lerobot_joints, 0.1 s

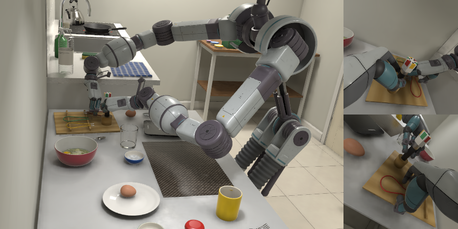R joints 97 43 -99 62 130 -59 -98, 797 -288 18, 10 1 -99, -12 99 0, 28, tips 24 25 133, 25 92 135, 9 54 93. L joints 64 23 -71 101 -3 -51 126, 732 -178 94, 29 -77 -57, -94 -35 0, 8, tips 22 -38 153, 24 -76 155, 9 -56 78. Torso joints 482. Base. Camera 853 1610 808, -23 -90 -37, -97 20 11
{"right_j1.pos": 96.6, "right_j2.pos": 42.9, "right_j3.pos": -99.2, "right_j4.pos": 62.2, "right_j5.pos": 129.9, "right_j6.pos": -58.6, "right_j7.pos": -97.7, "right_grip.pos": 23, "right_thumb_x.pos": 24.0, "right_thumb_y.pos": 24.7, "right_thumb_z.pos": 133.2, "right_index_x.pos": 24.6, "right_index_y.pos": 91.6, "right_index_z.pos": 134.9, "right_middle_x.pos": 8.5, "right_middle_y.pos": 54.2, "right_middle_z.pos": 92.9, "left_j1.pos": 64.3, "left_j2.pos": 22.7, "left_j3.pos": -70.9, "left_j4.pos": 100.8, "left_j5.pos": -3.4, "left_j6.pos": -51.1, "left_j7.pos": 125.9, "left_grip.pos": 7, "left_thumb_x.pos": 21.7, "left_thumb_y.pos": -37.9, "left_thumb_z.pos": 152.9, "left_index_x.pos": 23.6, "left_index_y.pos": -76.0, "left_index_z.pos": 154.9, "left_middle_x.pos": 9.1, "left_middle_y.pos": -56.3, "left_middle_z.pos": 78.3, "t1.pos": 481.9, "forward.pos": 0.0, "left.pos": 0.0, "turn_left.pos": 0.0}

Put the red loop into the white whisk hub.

{"right_j1.pos": 96.2, "right_j2.pos": 42.8, "right_j3.pos": -99.1, "right_j4.pos": 62.0, "right_j5.pos": 129.8, "right_j6.pos": -58.4, "right_j7.pos": -97.9, "right_grip.pos": 24, "right_thumb_x.pos": 23.9, "right_thumb_y.pos": 24.2, "right_thumb_z.pos": 133.8, "right_index_x.pos": 24.2, "right_index_y.pos": 92.0, "right_index_z.pos": 135.1, "right_middle_x.pos": 8.6, "right_middle_y.pos": 54.3, "right_middle_z.pos": 93.4, "left_j1.pos": 64.2, "left_j2.pos": 22.7, "left_j3.pos": -70.9, "left_j4.pos": 100.8, "left_j5.pos": -3.5, "left_j6.pos": -51.1, "left_j7.pos": 125.9, "left_grip.pos": 0, "left_thumb_x.pos": 22.9, "left_thumb_y.pos": -46.7, "left_thumb_z.pos": 150.8, "left_index_x.pos": 24.7, "left_index_y.pos": -67.0, "left_index_z.pos": 152.5, "left_middle_x.pos": 9.1, "left_middle_y.pos": -56.3, "left_middle_z.pos": 78.3, "t1.pos": 482.0, "forward.pos": 0.0, "left.pos": -0.1, "turn_left.pos": 0.0}
